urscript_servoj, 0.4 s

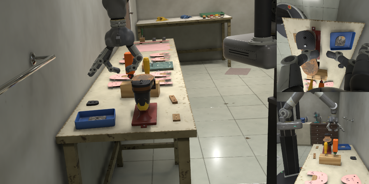R joints -66 35 0 95 -16 58 -16, 297 527 215, 0 -1 -100, 40 92 -1, 20, tips 0 -23 158, 30 121 160, 0 20 160, -30 125 157. Torso joints 841. Base. Camera -993 926 518, 91 -32 -28, -35 -93 -8
servoj([-1.1435, 0.6182, 0.0073, 1.6651, -0.2784, 1.0114, -0.2719])
rq_move(222)
set_thumb([0.000, -0.023, 0.158])
set_index([0.030, 0.121, 0.160])
set_middle([0.000, 0.020, 0.160])
set_ring([-0.030, 0.125, 0.157])
set_torso([0.841])
set_base([0.000, 0.000, 0.0000])

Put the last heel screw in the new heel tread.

servoj([-1.1341, 0.8195, 0.0123, 1.3716, -0.3184, 1.1161, -0.3247])
set_thumb([0.000, -0.022, 0.158])
set_index([0.030, 0.126, 0.156])
set_base([0.000, 0.000, -0.0003])
